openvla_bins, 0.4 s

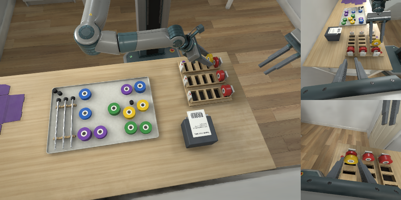R 286 -205 890, 72 20 67, 15 89 -42, 55. L 488 -136 761, -64 51 57, -32 -85 41, 28. Base. Camera 786, 2 -43 -90

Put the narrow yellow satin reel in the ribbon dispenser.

128 129 129 128 128 128 89 128 128 128 128 128 128 56 128 128 128
